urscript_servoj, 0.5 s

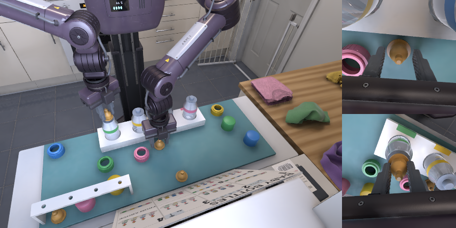R joints 110 42 -119 120 -69 4 135, 400 -162 162, 0 0 -100, -50 86 0, 25. L joints 86 4 -117 74 -63 3 162, 482 -5 35, 0 0 -100, 0 100 0, 45. Torso joints 776. Base. Camera 905 -138 670, -63 26 -73, 35 94 3
servoj([1.9120, 0.7313, -2.0757, 2.1016, -1.2066, 0.0757, 2.3649]) # right
rq_move(197) # right
servoj([1.5057, 0.0635, -2.0362, 1.2913, -1.1038, 0.0601, 2.8327]) # left
rq_move(152) # left
set_torso([0.776])
set_base([0.000, 0.000, 0.0000])

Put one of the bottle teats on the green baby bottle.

servoj([1.8910, 0.7229, -2.0862, 2.0939, -1.1963, 0.0545, 2.3637]) # right
rq_move(196) # right
servoj([1.4955, 0.0589, -2.0400, 1.2814, -1.0965, 0.0552, 2.8281]) # left
set_base([0.000, 0.000, 0.0003])
